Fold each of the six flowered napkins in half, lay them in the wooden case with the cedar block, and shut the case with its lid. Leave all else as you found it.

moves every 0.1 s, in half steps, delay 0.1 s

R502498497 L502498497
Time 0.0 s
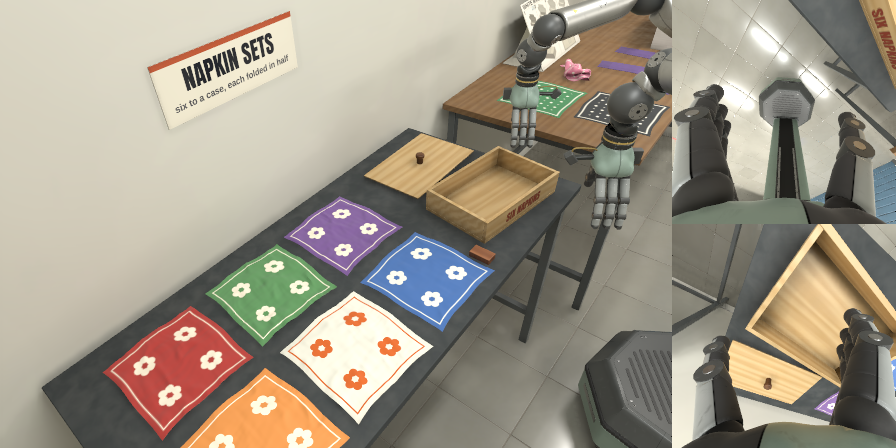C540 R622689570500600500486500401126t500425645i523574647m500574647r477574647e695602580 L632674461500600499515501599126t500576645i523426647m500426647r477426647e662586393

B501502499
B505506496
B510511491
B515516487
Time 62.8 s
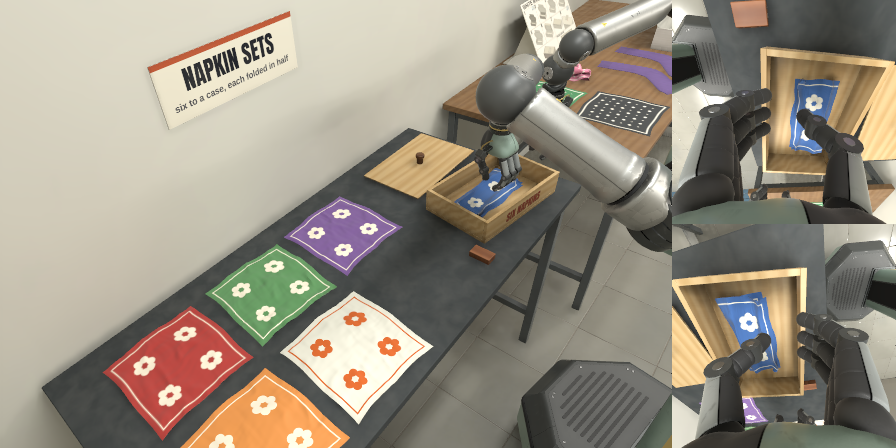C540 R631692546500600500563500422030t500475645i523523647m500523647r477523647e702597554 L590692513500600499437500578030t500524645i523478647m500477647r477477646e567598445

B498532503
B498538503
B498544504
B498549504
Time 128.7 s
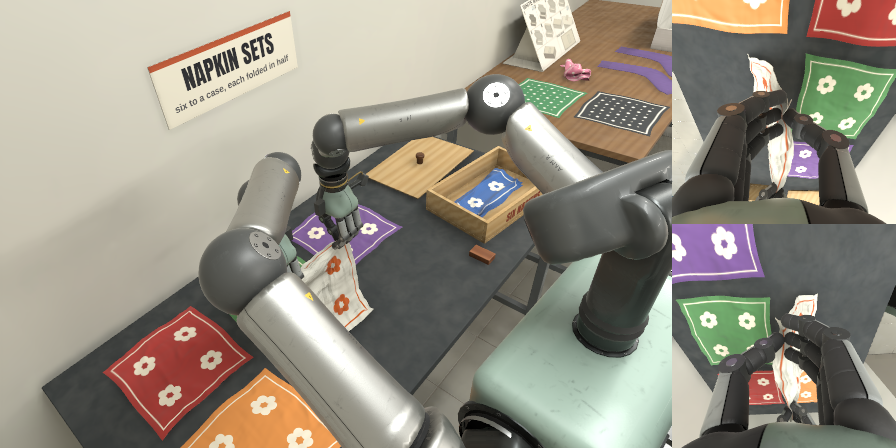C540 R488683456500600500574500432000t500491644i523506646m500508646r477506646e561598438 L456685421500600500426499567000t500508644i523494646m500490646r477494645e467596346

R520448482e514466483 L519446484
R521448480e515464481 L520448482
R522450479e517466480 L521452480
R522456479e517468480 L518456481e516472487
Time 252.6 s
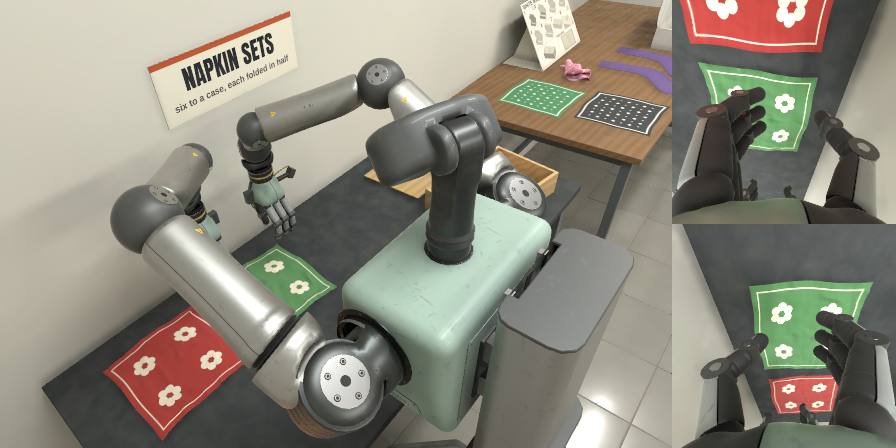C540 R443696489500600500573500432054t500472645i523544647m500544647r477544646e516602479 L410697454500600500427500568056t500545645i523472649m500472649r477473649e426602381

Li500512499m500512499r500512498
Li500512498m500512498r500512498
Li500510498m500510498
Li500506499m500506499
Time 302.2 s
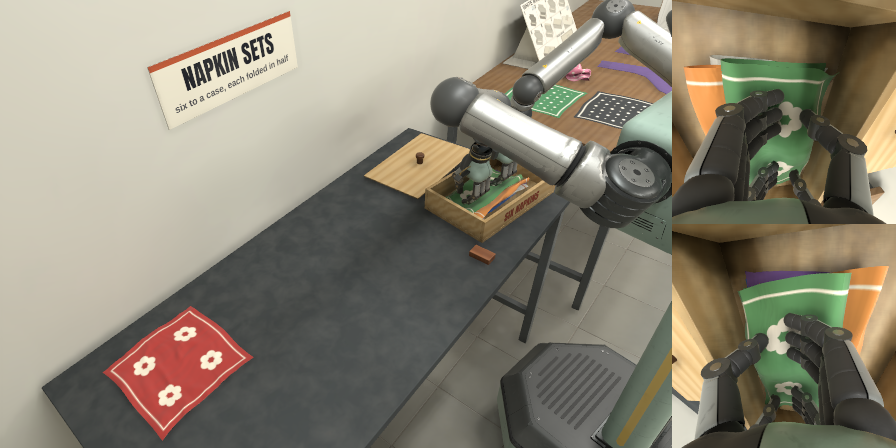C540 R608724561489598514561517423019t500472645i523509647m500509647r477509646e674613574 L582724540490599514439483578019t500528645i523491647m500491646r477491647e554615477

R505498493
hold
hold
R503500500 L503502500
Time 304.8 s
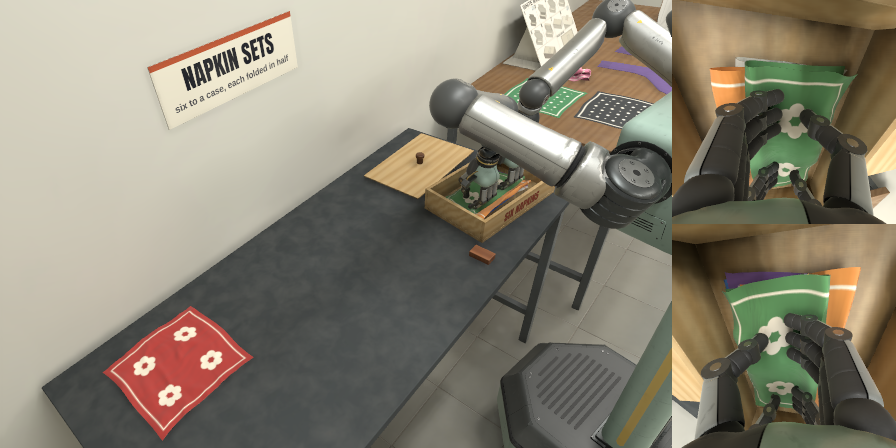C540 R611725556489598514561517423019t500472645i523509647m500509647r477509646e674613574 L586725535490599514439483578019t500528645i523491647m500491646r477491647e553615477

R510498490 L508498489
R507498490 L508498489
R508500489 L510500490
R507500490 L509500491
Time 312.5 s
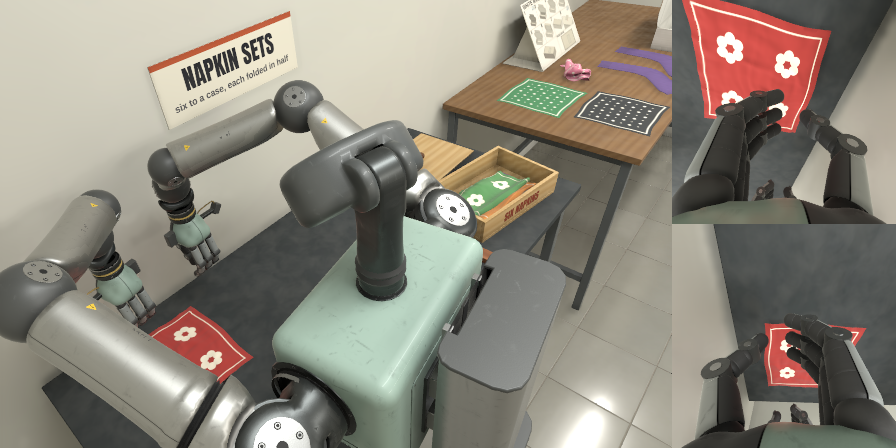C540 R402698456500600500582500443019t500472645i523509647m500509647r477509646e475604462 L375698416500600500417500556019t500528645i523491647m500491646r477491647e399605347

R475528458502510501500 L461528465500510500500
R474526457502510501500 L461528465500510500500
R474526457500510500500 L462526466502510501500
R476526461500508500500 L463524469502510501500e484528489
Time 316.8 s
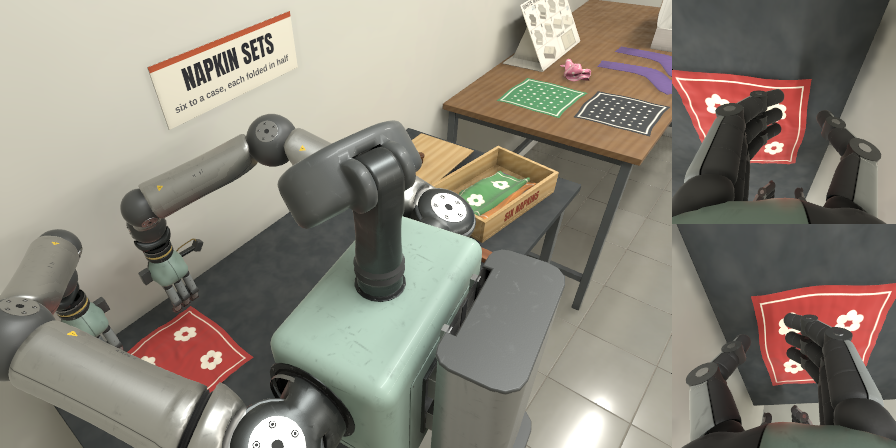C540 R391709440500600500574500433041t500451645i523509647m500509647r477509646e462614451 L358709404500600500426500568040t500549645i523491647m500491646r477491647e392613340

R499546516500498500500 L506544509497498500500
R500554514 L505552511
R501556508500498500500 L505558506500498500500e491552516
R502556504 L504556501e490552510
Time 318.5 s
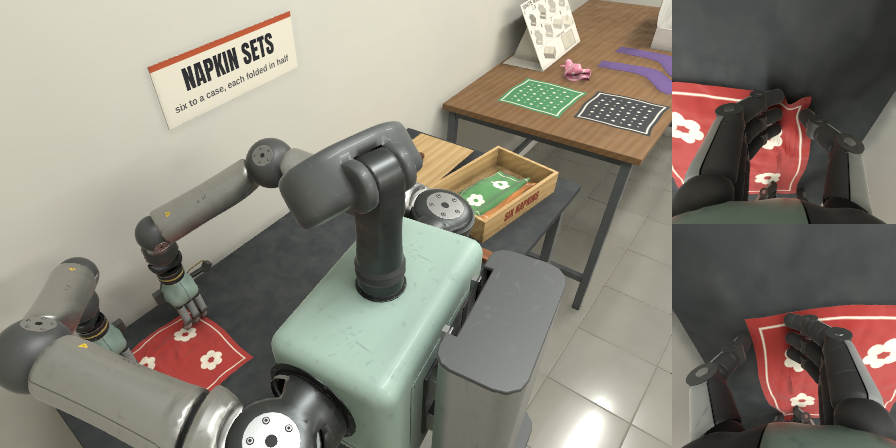C540 R390730443501600500575500434041t500451645i523509647m500509647r477509646e459627452 L359730406500600500425500567018t500527646i523490647m500491646r477491647e390627344

Lt500482496
Lt500488497
Lt500494498
Lt500497499
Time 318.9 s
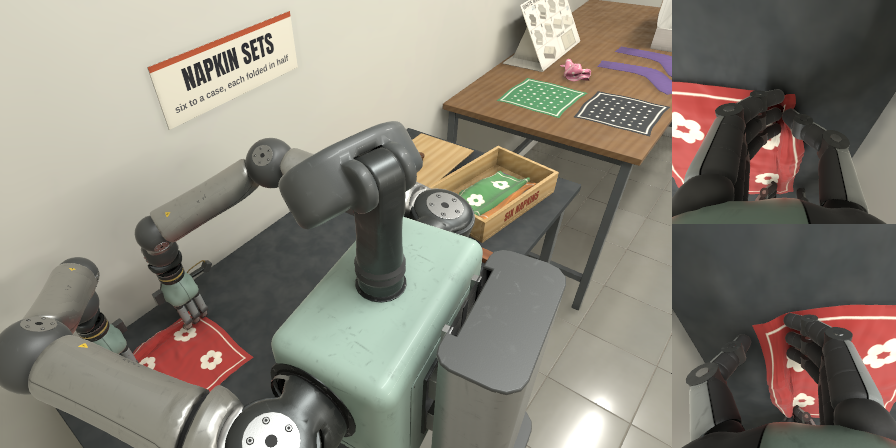C540 R390730443501600500575500434041t500451645i523509647m500509647r477509646e459627452 L359730406500600499425500567000t500507643i523491646m500489646r477491647e390627344

Lt500498499
Rt500507500
Rt500522500
Rt500521501
Rt500519500
Rt500518499
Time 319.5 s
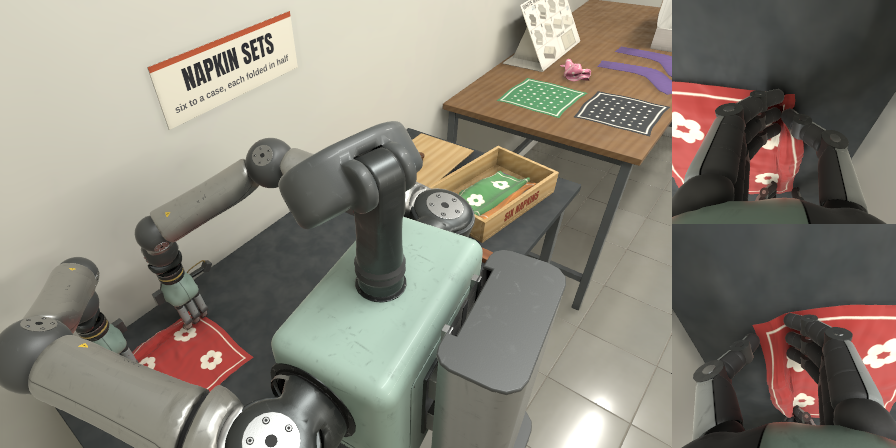C540 R390730443501600500575500434027t500465646i523509647m500509647r477509646e459627452 L359730406500600499425500567000t500506643i523491647m500489647r477491647e390627344

Rt500518499
Rt500518498
Rt500517498
Rt500518496
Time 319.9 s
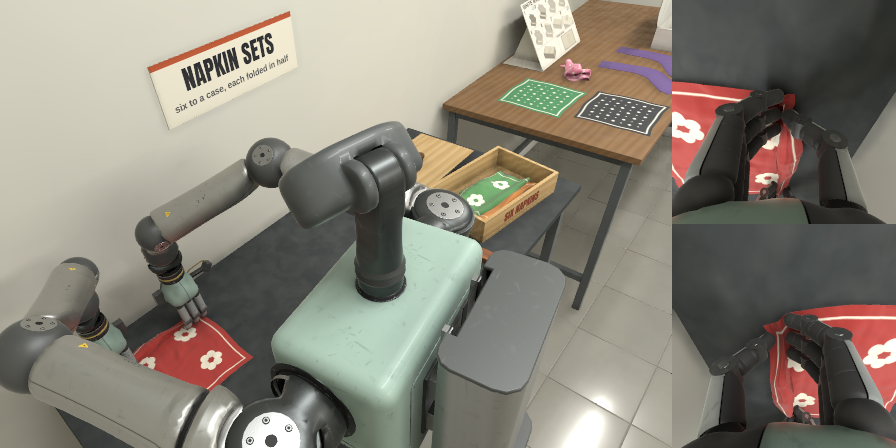C540 R390730443500600500575500434011t500481645i523509647m500510647r477509646e459627452 L359730406500600499425500567000t500506643i523491647m500489647r477491647e390627344

Rt500511497
Rt500505498
Rt500503498
hold
Lt500508502
Lt500516502
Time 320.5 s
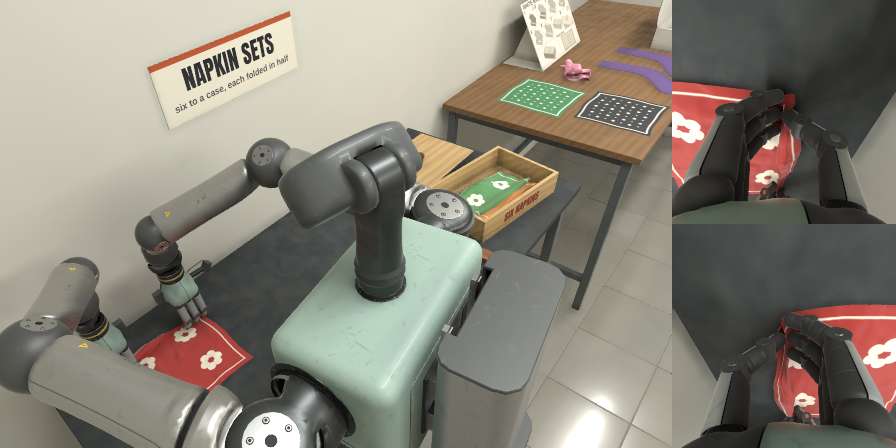C540 R390730444500600500575500434000t500493644i523509647m500511647r477509646e459627452 L359730406500600499425500567000t500506643i523491647m500489647r477490647e390627344

Lt500519503
Lt500519502
Lt500520501
Lt500522501
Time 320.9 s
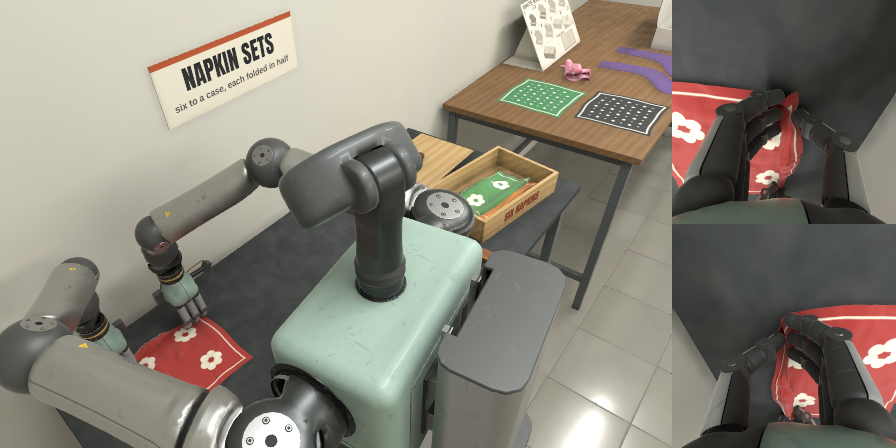C540 R390730444500600500575500434000t500493644i523509647m500511647r477509646e459627452 L359730406500600499425500567013t500521645i523491646m500490646r477491646e390627344

Lt500523500
Lt500524499
Lt500523497
Lt500513497
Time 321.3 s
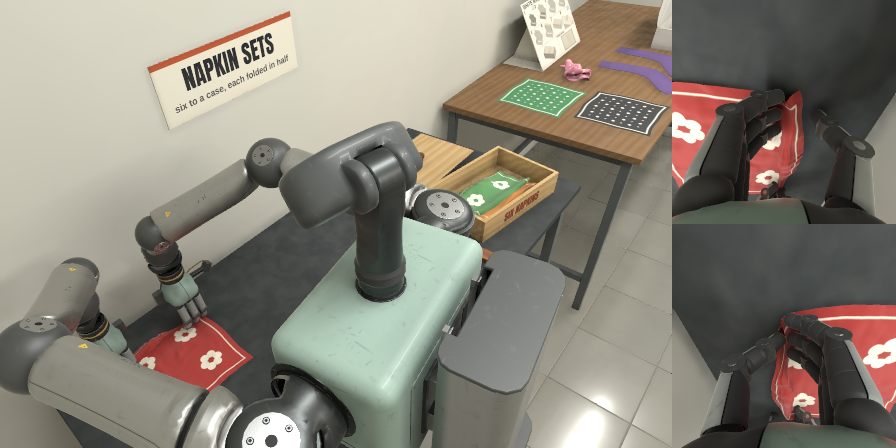C540 R390730444500600500575500434000t500493644i523509647m500511647r477509646e459627452 L359730406500600500425500567032t500540646i523491646m500490646r477491646e390627344

Lt500499499
Lt500492501
hold
Lt500491501
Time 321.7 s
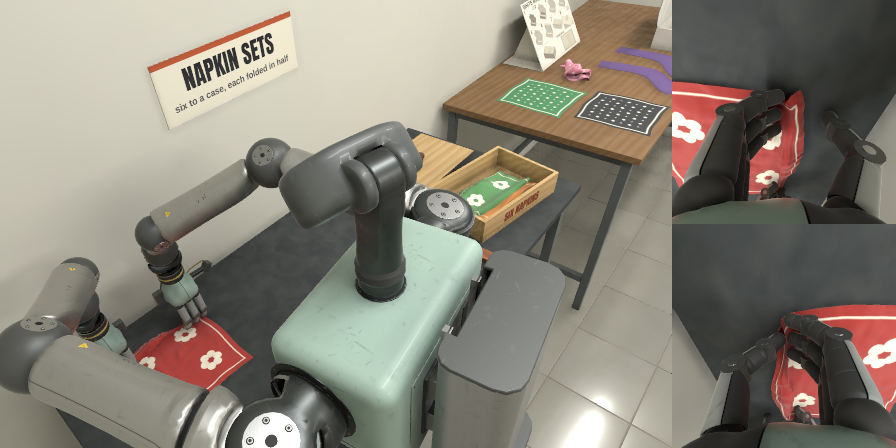C540 R390730444500600500575500434000t500493644i523509647m500511647r477509646e459627452 L359730406500600499425501567044t500552644i523491646m500490646r477491646e390627344

Lt500478500
Lt500480501
Lt500481500
Lt500482499
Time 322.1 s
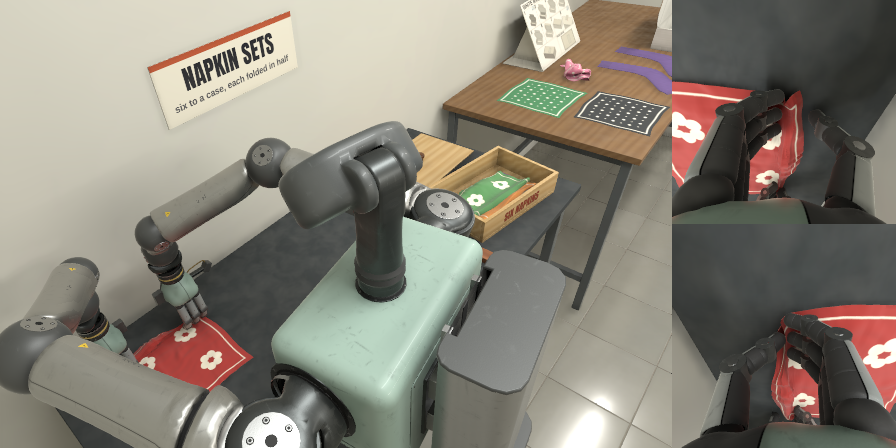C540 R390730444500600500575500434000t500493644i523509647m500511647r477509646e459627452 L359730406500600499425501567027t500535645i523491646m500490646r477491646e390627344

Lt500482499
Lt500482498
Lt500483498
Lt500482496
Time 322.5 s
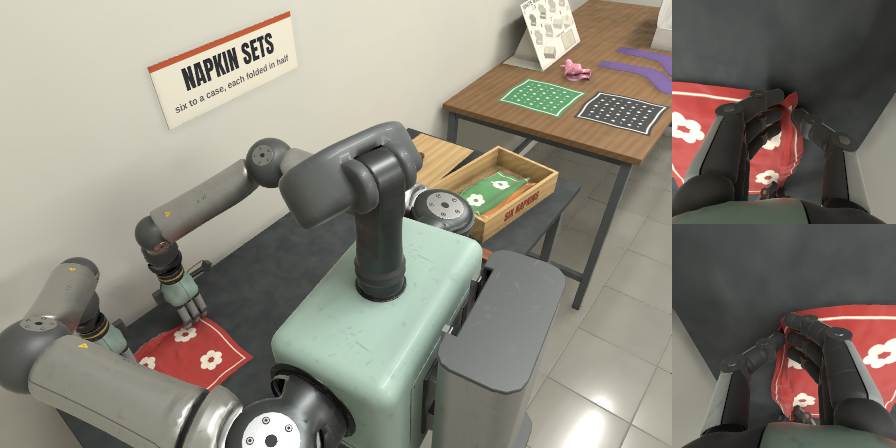C540 R390730444500600500575500434000t500493644i523509647m500511647r477509646e459627452 L359730406500600499425500567008t500516645i523491647m500490646r477491647e390627344

Lt500489497
Lt500495498
Lt500498499
hold
Li500503499m500505499r500504499
Lm500510495
Lr500503499
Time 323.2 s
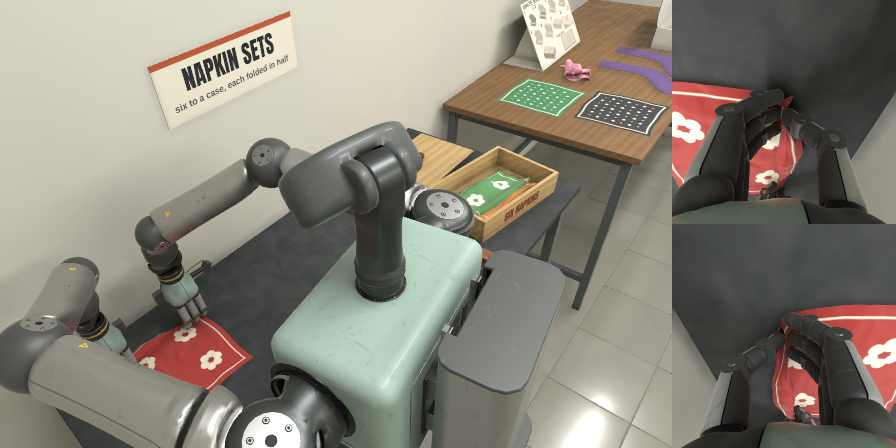C540 R390730444500600500575500434000t500493644i523509647m500511647r477509646e459627452 L359730406500600499425500567000t500506644i523491647m500489647r477490647e390627344

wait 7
Ri500497499m500490495r500497499
hold
hold
Rt500503499
hold
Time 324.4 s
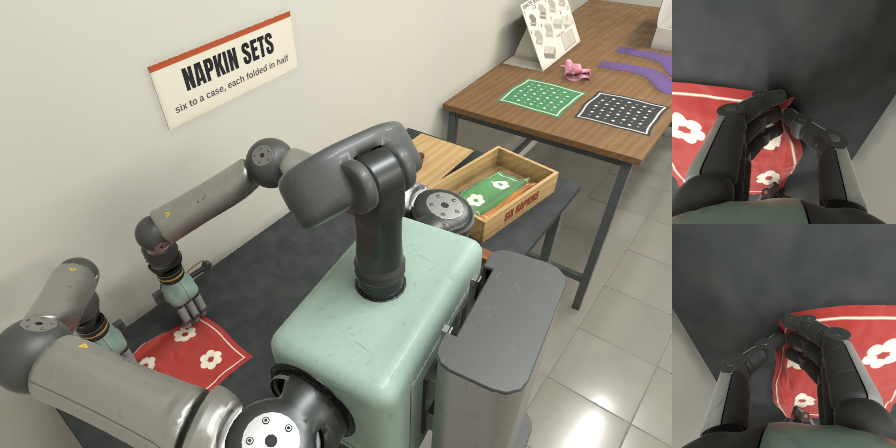C540 R390730443500600500575500434000t500493643i523507646m500510646r477507646e459627452 L359730406500600499425501567000t500507644i523493646m500490646r477494646e390627344

hold
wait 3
R504492501 L504492498
R506484499 L504484498500498500500
R507474497 L507474497
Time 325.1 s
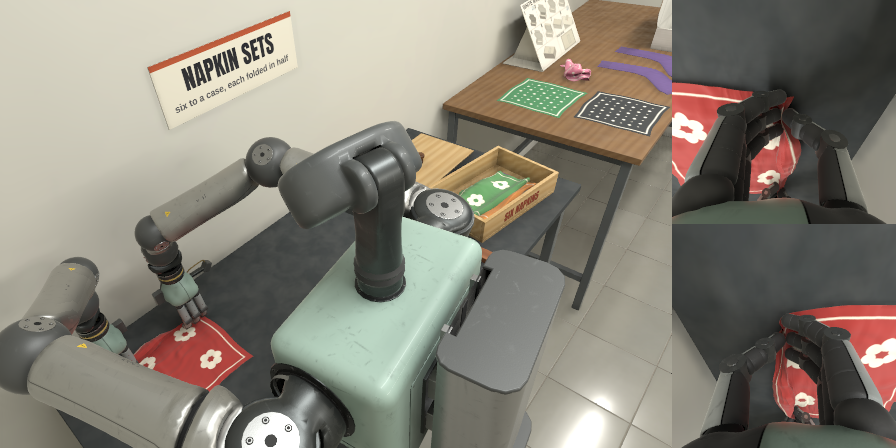C540 R390729443501600500575500434000t500493644i523507646m500509646r477507646e459627452 L359729405500600499425501566000t500507644i523493646m500490646r477494646e390627344

R508466496500498500500 L509466497
R509464494 L508462496
R509466494 L509464494500498500500
R508466496 L508466496
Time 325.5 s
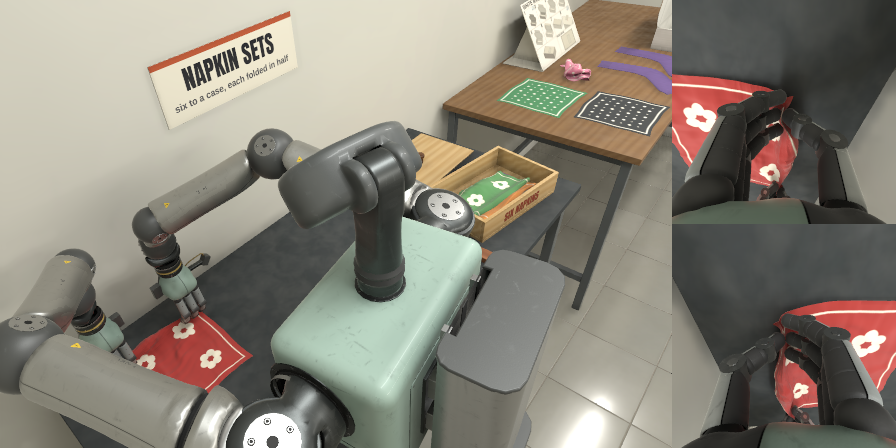C540 R391723443501600500575500434000t500493644i523507646m500509646r477507646e460622453 L360723405500600499425501566000t500507644i523493646m500490646r477494646e390623342

R508466496499498502500 L508468496
R505470496 L508472496
R507478497 L507478497
L504488498
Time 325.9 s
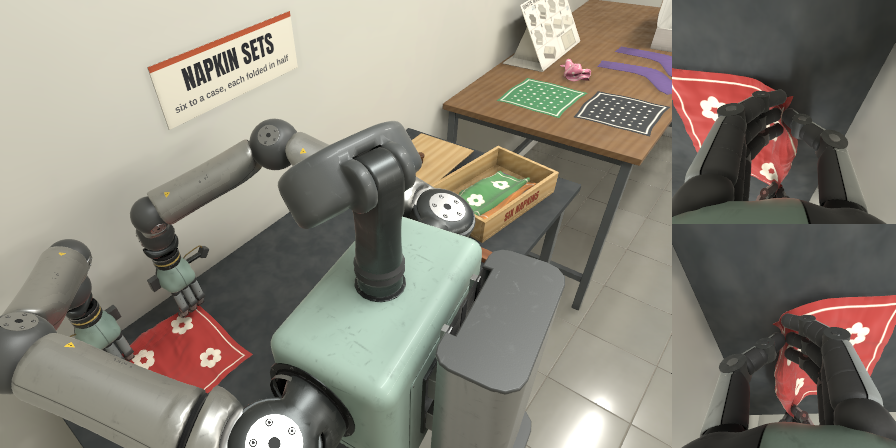C540 R392717442500600500576500435000t500493644i523507646m500509646r477507646e462618454 L361717404500600499424500565000t500507644i523493646m500490646r477494646e390619339

R503496500
hold
L503498500502500501500
hold
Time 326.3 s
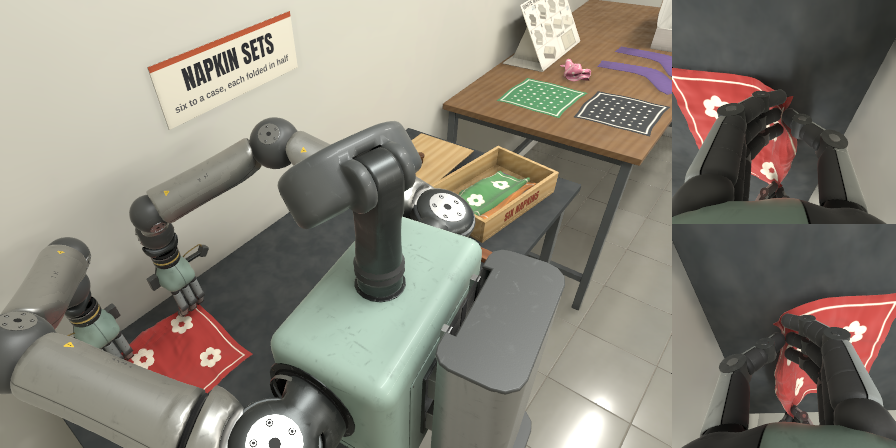C540 R392715442500600500576500435000t500493644i523507646m500509646r477507646e463617454 L361715404500600499424501565000t500507644i523493646m500490646r477494646e390618339

hold
hold
R506490499 L504492498
R508482496 L506482495
R510470492 L509470491500498500500
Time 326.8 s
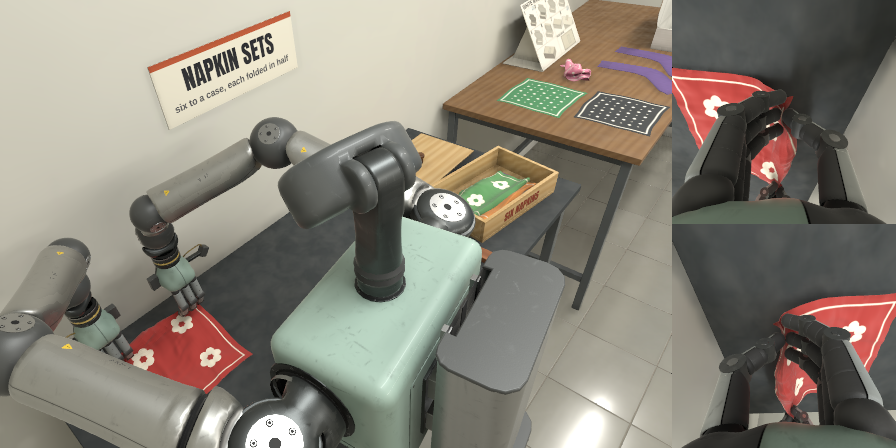C540 R392715441500600500576500435000t500493644i523507646m500509646r477507646e463617454 L362715404500600500424500565000t500507644i523493646m500490646r477494646e390618338

R511462488e506474492 L511462488
R514452488500498500500 L511454488
R516446487 L512446486
R517440490 L515440486
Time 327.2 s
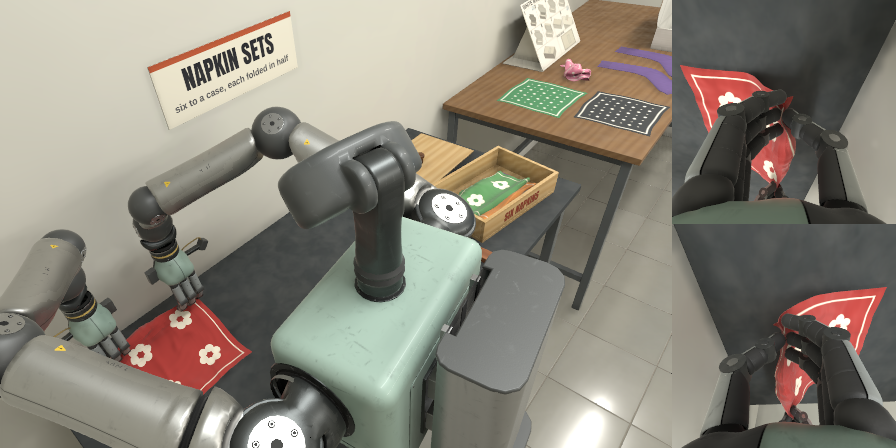C540 R394707439500600500576500435000t500493644i523507646m500509646r477507645e465611454 L363707402500600500424500565000t500507644i523493646m500490646r477494646e391614335

R517440493 L518438488e513462492
R520438492500498500500 L517436493500498500500e521450498
R519438494 L519436494e523452499
R519438497 L519436494498498499500e520462499
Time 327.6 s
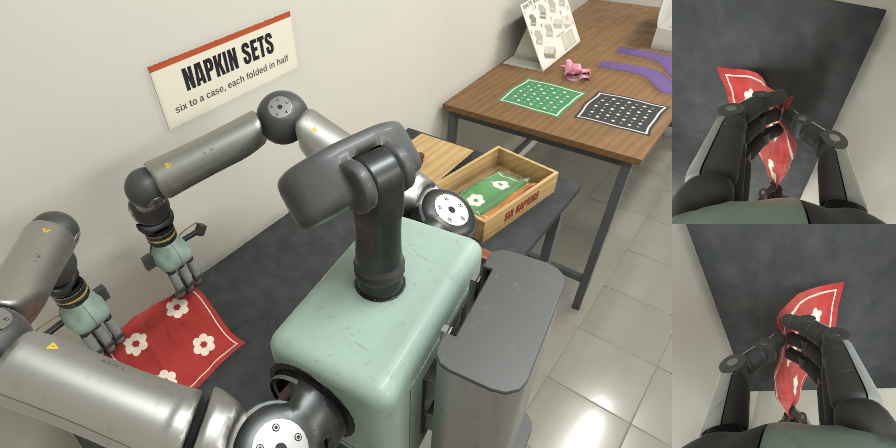C540 R397694437500600500577500436000t500493644i523507646m500509646r477507645e469603454 L366694399500600500423499564000t500507644i523493646m500490646r477494646e394604331

R518436498500498500500e520454482 L519438494498498499500e523460502
R517436500e520452478 L520436499500498500500e529456503
R519434501500496500500 L522432500500496500500e529458503
R518434505500496500500 L523432502e533456508
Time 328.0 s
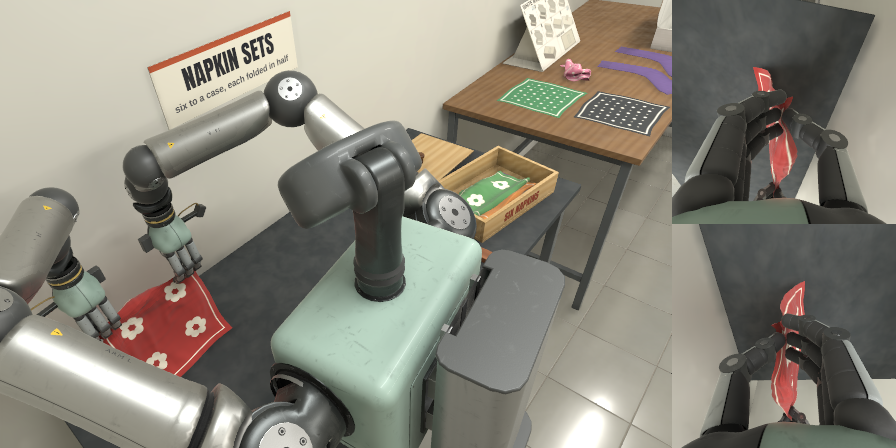C540 R401681437500600500578500437000t500493644i523507646m500509646r477507645e475593452 L369681398500600500422500563000t500507644i523493646m500490646r477494646e399595329

R517436507500496500500e519464479 L522436503500496500500e535458510
R518438510e523460474 L524440504500496500500
R521442512501496498500 L527442504500496500500e532468510
R524450514500496500500 L530448506498496499500e535466512
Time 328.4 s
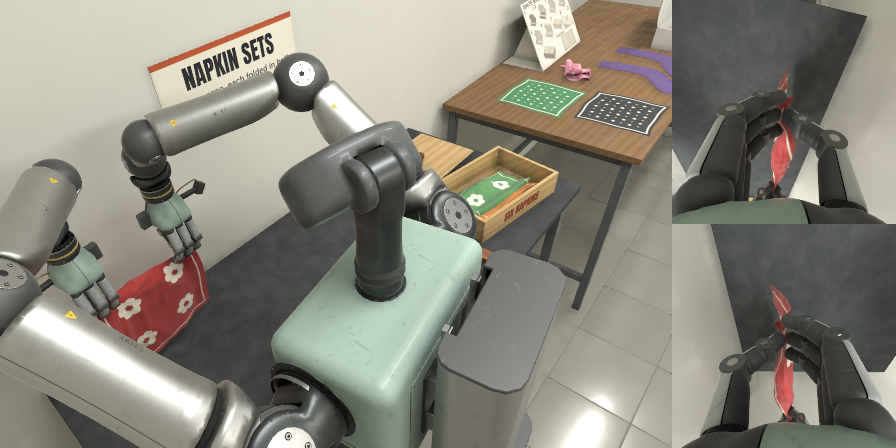C540 R404667438500600500579500439000t500493644i523507646m500509646r477507645e481584448 L374667399500600500420500561000t500507644i523493646m500490646r477494646e406585330

R526456518500496500500 L535456512498496499500e532472517
R532460527500494500500 L539460525500496500500
R533466533500494500500 L541466529500494500500e529484525
R532474535498496499500 L537472528e532482527
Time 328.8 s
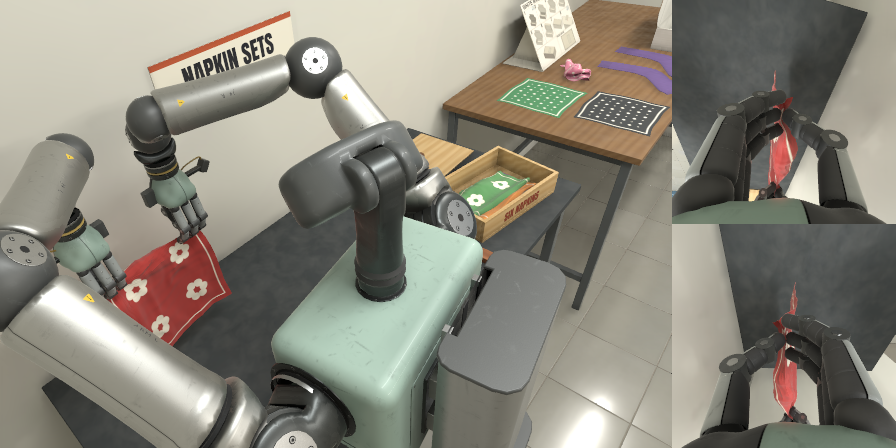C540 R409657443500600500582501442000t500493644i523507646m500509646r477507645e487579448 L381657402500600500419500558000t500507644i523493646m500490646r477494646e413579332

R528478529 L533478526500496500500e526486526
R521484522501498498500 L525484520
R515490513 L518490513
R508496506500498500500 L511494505
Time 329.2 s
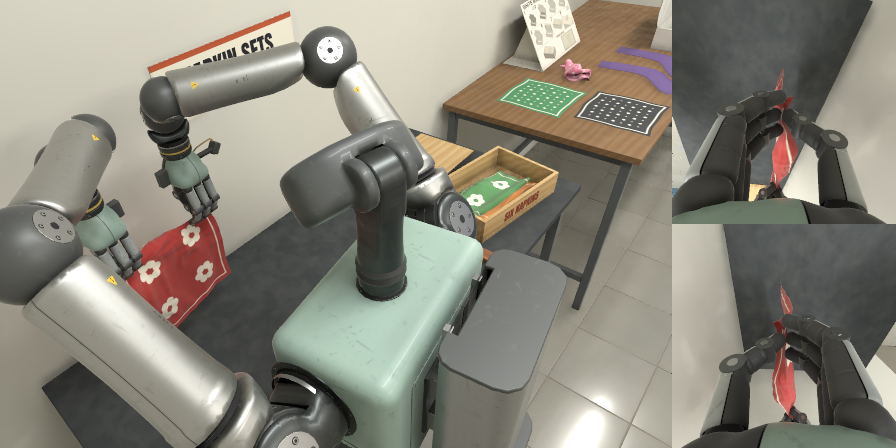C540 R415652449500600500583500444000t500493644i523507646m500509646r477507645e492576450 L387652407500600500417500555000t500507644i523493646m500490646r477494646e418576336

hold
R503498500
hold
hold
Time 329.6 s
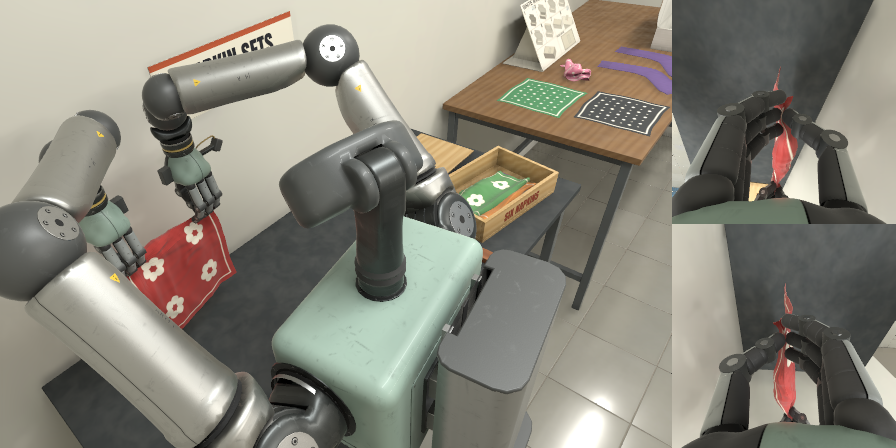C540 R416652450500600500584500445000t500493644i523507646m500509646r477507645e493576451 L388651409500600500417500555000t500507644i523493646m500490646r477494646e419575337

hold
L501500498
hold
hold
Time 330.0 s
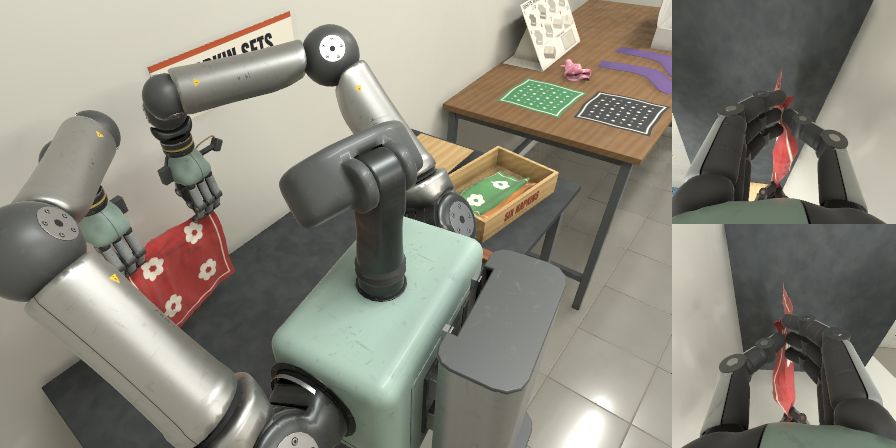C540 R416652450500600500584500445000t500493644i523507646m500509646r477507645e493576451 L388651409500600500417500555000t500507644i523493646m500490646r477494646e419575337

hold
L502498497 B500499500
B499496499
B497490497
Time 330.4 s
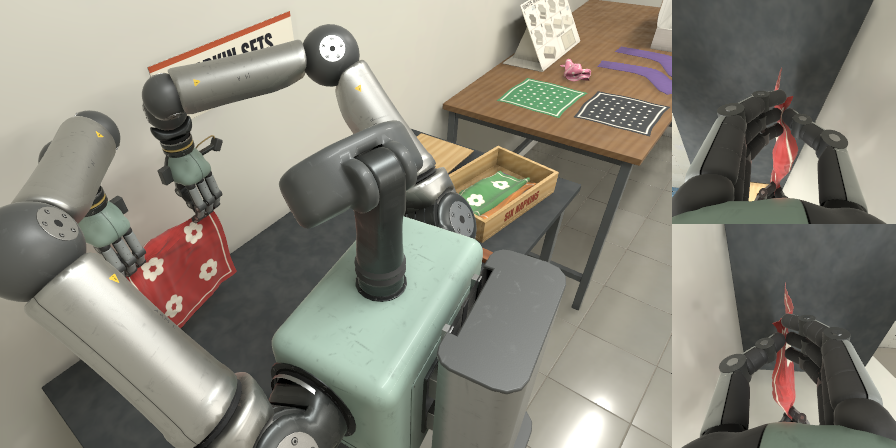C540 R416652450500600500584500445000t500493644i523507646m500509646r477507645e493576451 L388652409500600500417500555000t500507644i523493646m500490646r477494646e419575337

B495483496
B493477494
B491472492
B489466491
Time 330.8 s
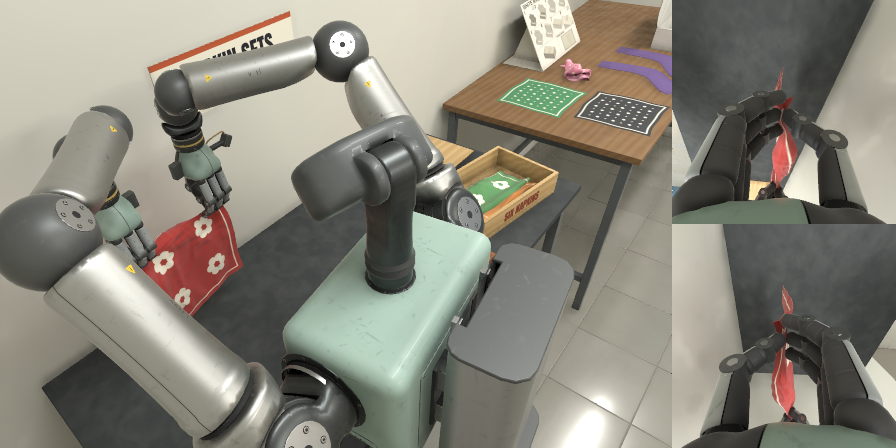C540 R422652456500600500583500444000t500493644i523507646m500509646r477507645e500575455 L394652414500600500417500556000t500507644i523493646m500490646r477494646e424575342

B488461490
B487457489
B485453487
B484448486
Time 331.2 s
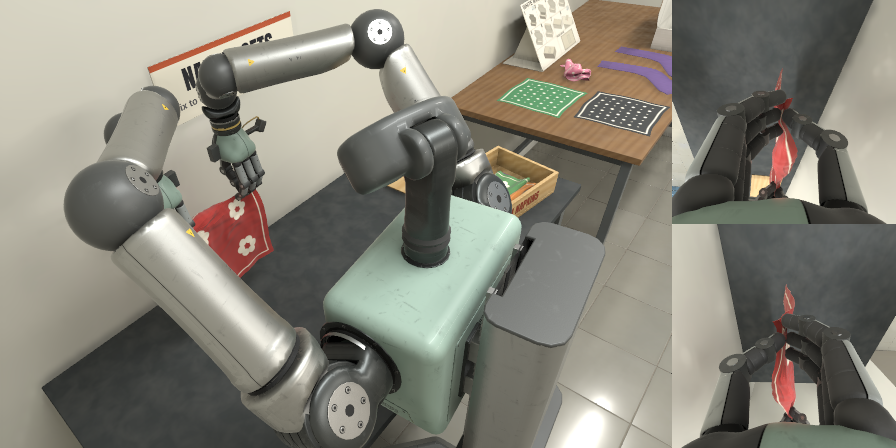C540 R439651470500600500581500442000t500493644i523507646m500509646r477507645e517575467 L409652429500600500419500559000t500507644i523493646m500490646r477494646e437575356

B483444485
L506498502 B482441484
B480437483
B479435483
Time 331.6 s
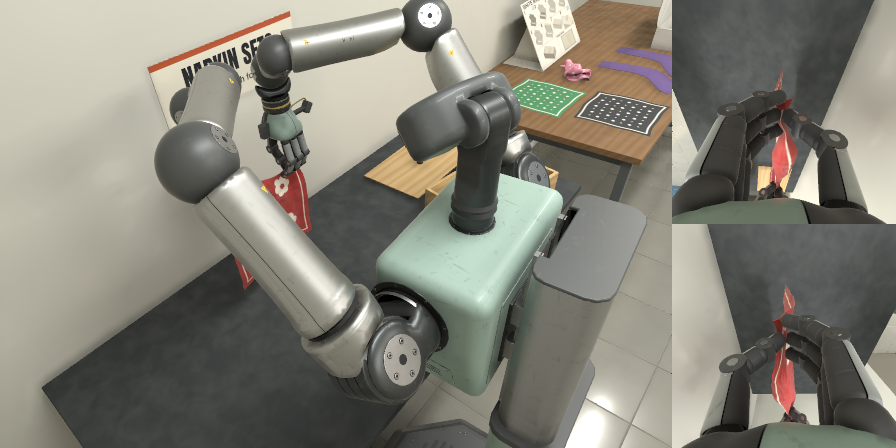C540 R460652486500600500579500438000t500493644i523507646m500509646r477507645e541575482 L429652447500600500422500562000t500507644i523493646m500490646r477494646e457575376

B479433482
B478431481
B478431481
B478430481
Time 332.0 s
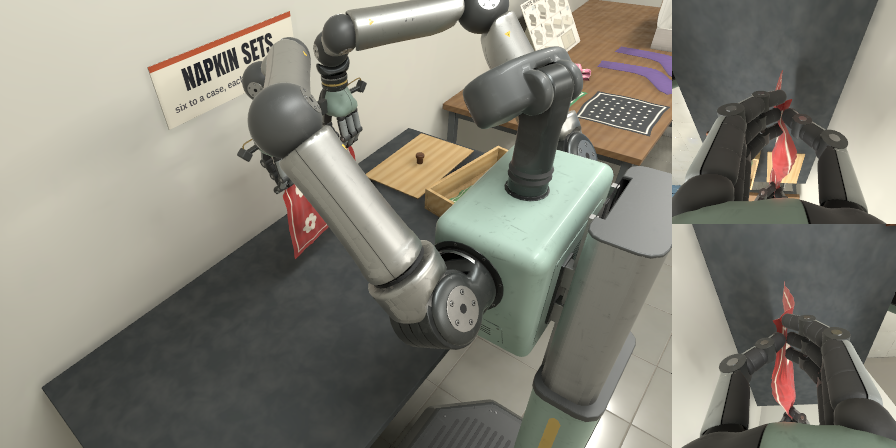C540 R491651508500600500575500434000t500493644i523507646m500509646r477507645e572575500 L458652470500600500425500566000t500507644i523493646m500490646r477494646e482575398

B478430482
B478431482
B478432482
B479434482
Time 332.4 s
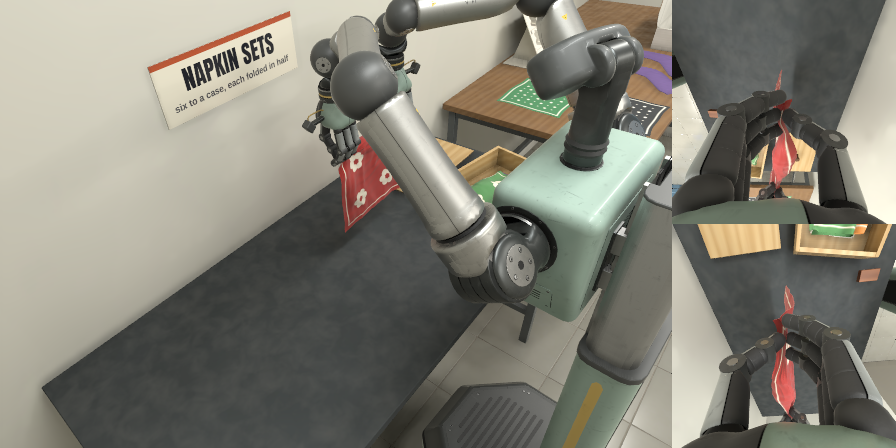C540 R529652532500600500571500430000t500493644i523507646m500509646r477507645e605576517 L494652496500600500429500571000t500507644i523493646m500490646r477494646e510575420

B479435482
B481438483
B482442484
B483445485
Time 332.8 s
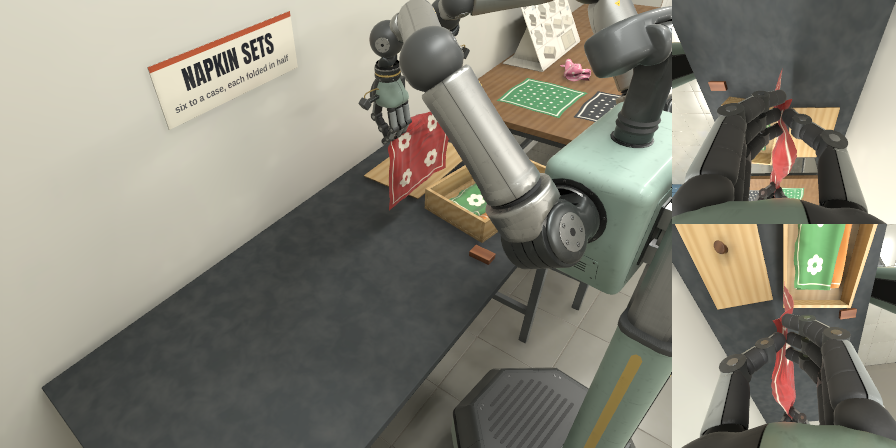C540 R562652549500600500567500426000t500493644i523507646m500509646r477507645e637576530 L525652516500600500433500574000t500507644i523493646m500490646r477494646e536575439

B484448486
B485452488
B487457489
B488462490
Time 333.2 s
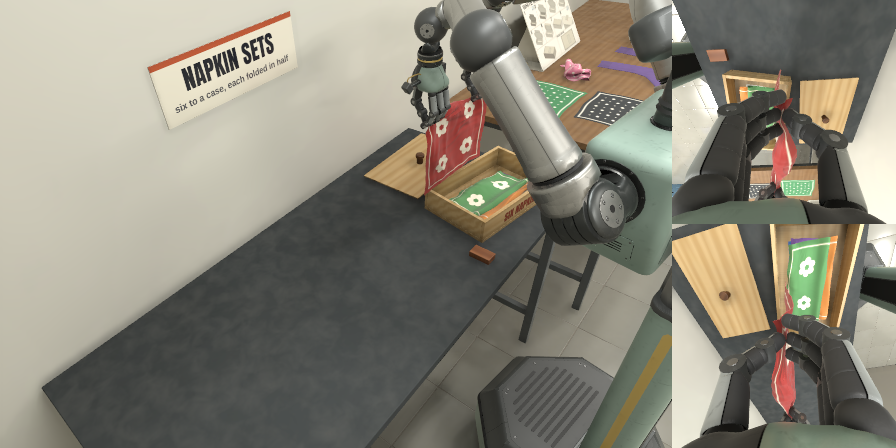C540 R586652561500600500564500423000t500493644i523507646m500509646r477507645e663576540 L548652529500600500436500577000t500507644i523493646m500490646r477494646e558575453

B490468491
B492474493
B494480494
B495485496
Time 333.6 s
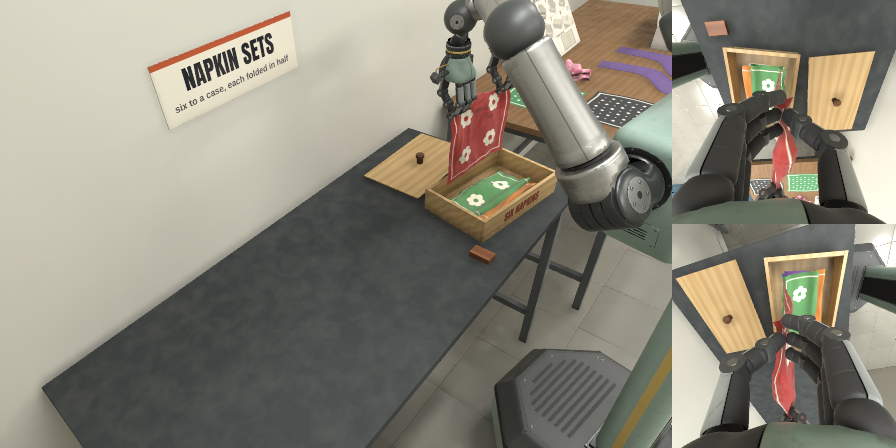C540 R607652570500600500562500421000t500493644i523507646m500509646r477507645e680576545 L567652539500600500439500579000t500507644i523493646m500490646r477494646e573575461

B497491498
hold
hold
hold
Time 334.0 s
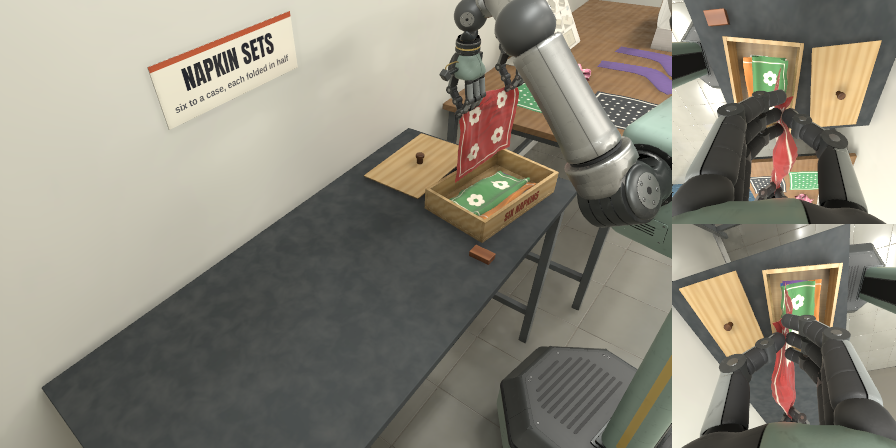C540 R612652572500600500561500421000t500493644i523507646m500509646r477507645e685576547 L572652542500600500439500579000t500507644i523493646m500490646r477494646e577575464

hold
hold
hold
hold
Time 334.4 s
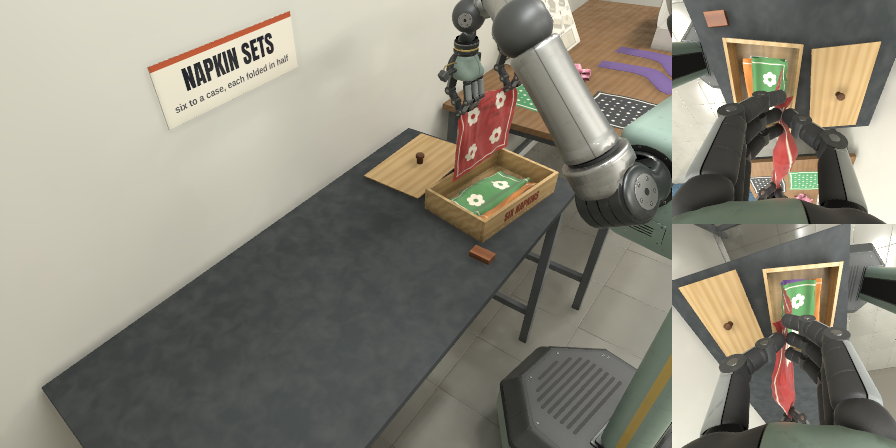C540 R611652572500600500561500421000t500493644i523507646m500509646r477507645e685576547 L571652541500600500439500579000t500507644i523493646m500490646r477494646e577575463

hold
hold
hold
hold
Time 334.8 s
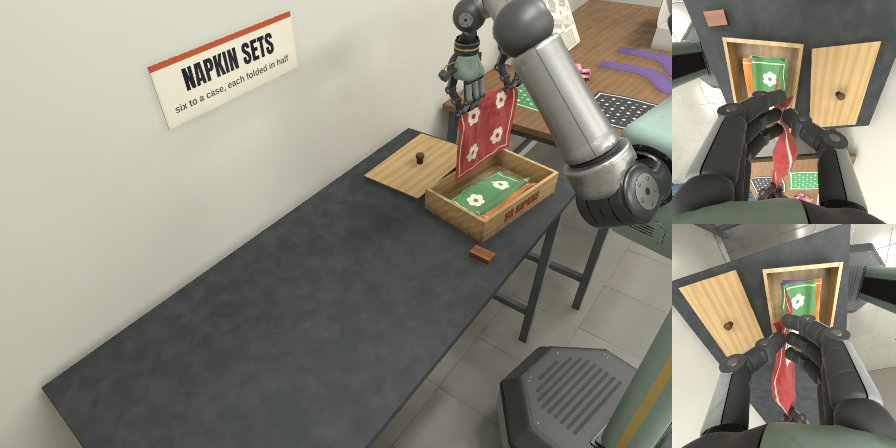C540 R611652572500600500561500421000t500493644i523507646m500509646r477507645e685576547 L572652541500600500439500579000t500507644i523493646m500490646r477494646e577575463

R501502498 L501502498
R498508499 L500508497
R495514497 L497514498
R495518497 L495518497
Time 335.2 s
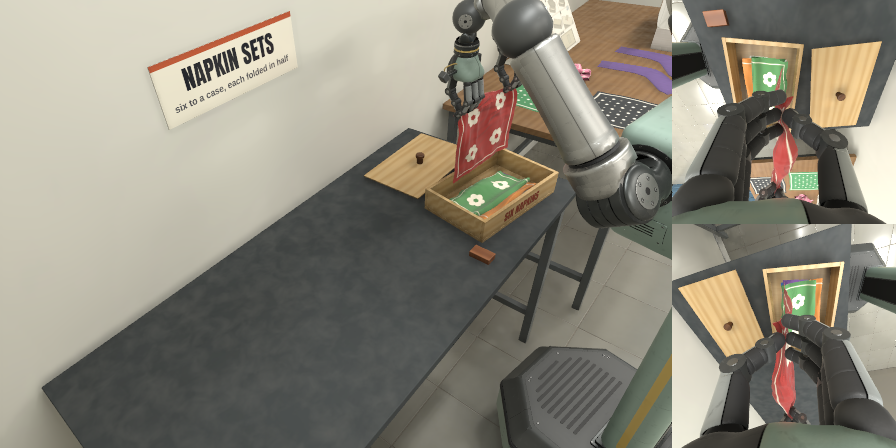C540 R611653572500600500561500421000t500493644i523507646m500509646r477507645e684576547 L571653541500600500439500579000t500507644i523493646m500490646r477494646e577576464

R494522498 L494522498
R494526498 L494526498500498500500
R495530497 L495532497
R497536498502498501500 L498536496
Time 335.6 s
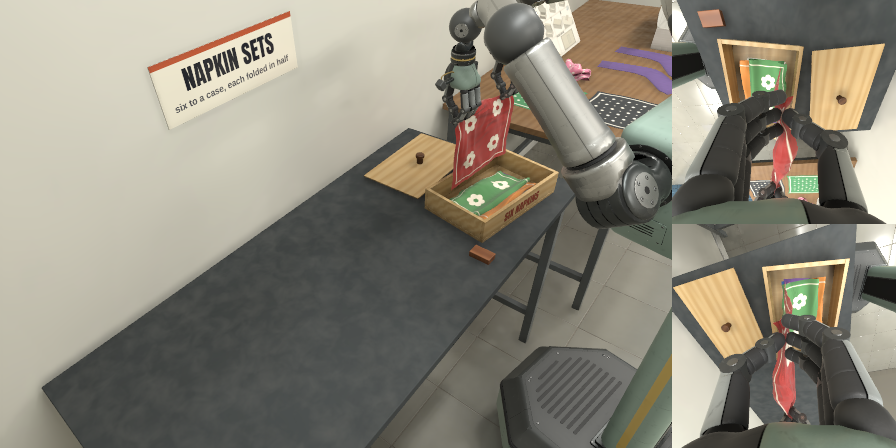C540 R609657572500600500561500421000t500493644i523507646m500509646r477507645e683578550 L570657541500600500439500579000t500507644i523493646m500490646r477494646e574578464

R498538499 L500538497
R503538500 L501538498
R504538498 L504538498
R505536493 L506536495
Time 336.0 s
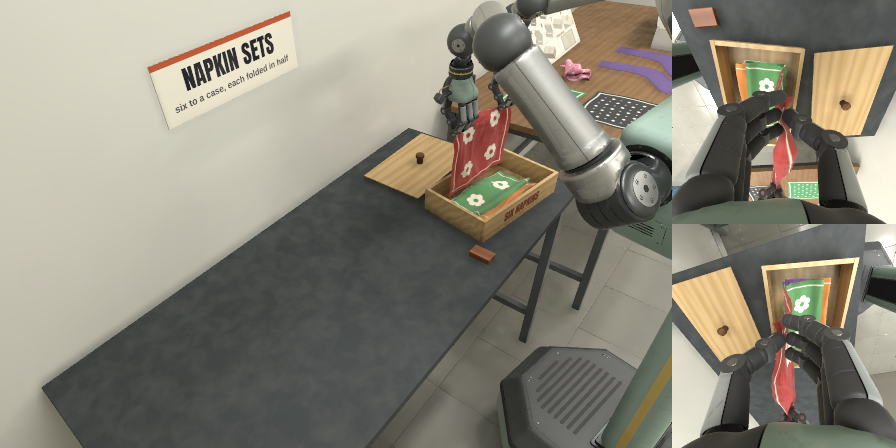C540 R609666572500600500562500421000t500493644i523507646m500509646r477507645e683582554 L569666541500600500439500579000t500507644i523493646m500490646r477494646e569582465

R512532486 L512534486
R517530480 L515530479
R519528477 L517528475
R519528477 L520528475
